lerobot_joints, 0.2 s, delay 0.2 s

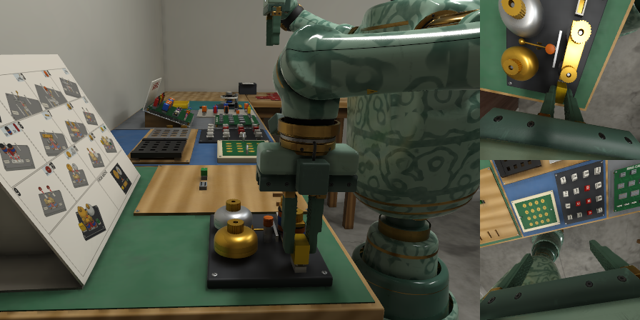R joints 131 58 -79 122 -110 144 -164, 330 -246 302, 0 0 -100, 0 -100 0, 110. L joints 88 89 -85 112 -124 101 -99, 387 470 43, 1 1 -100, -100 0 -1, 17. Torso joints 293. Base. Camera 488 893 266, -6 -96 -27, -100 6 1
{"right_j1.pos": 131.1, "right_j2.pos": 57.7, "right_j3.pos": -78.6, "right_j4.pos": 122.4, "right_j5.pos": -110.1, "right_j6.pos": 144.5, "right_j7.pos": -163.6, "right_grip.pos": 100, "left_j1.pos": 87.8, "left_j2.pos": 89.3, "left_j3.pos": -85.1, "left_j4.pos": 111.8, "left_j5.pos": -124.1, "left_j6.pos": 100.7, "left_j7.pos": -98.5, "left_grip.pos": 15, "t1.pos": 293.2, "forward.pos": 0.0, "left.pos": 0.0, "turn_left.pos": 0.0}

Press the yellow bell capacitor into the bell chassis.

{"right_j1.pos": 131.3, "right_j2.pos": 57.8, "right_j3.pos": -78.6, "right_j4.pos": 122.5, "right_j5.pos": -110.0, "right_j6.pos": 144.6, "right_j7.pos": -163.7, "right_grip.pos": 100, "left_j1.pos": 87.6, "left_j2.pos": 89.3, "left_j3.pos": -84.7, "left_j4.pos": 112.0, "left_j5.pos": -124.2, "left_j6.pos": 101.0, "left_j7.pos": -98.5, "left_grip.pos": 0, "t1.pos": 292.3, "forward.pos": 0.2, "left.pos": 0.0, "turn_left.pos": 0.0}
